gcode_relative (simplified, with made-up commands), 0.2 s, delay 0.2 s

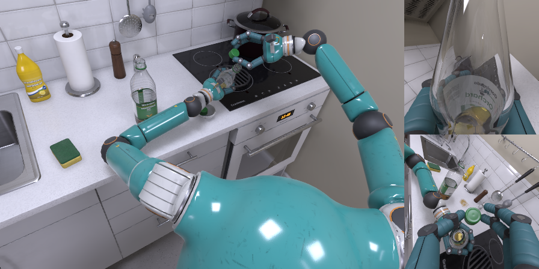R 572 170 294, 1 94 -33, 73 22 65, 30, tips 0 -20 145, 12 30 147, -12 23 147. L 673 181 138, 88 -46 9, -35 -78 -52, 0, tips 0 8 141, 12 -10 142, -12 -8 142. Camera -249 137 736, 69 10 -72, 21 -97 7

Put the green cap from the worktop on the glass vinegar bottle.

T1 G91 G1 X-7.1 Y-12.2 Z-11.4 A0.8 B-4.4 C-2.0 S15.0
T2 G91 G1 X0.0 Y0.0 Z0.0 A0.2 B0.0 C0.0 S0.0
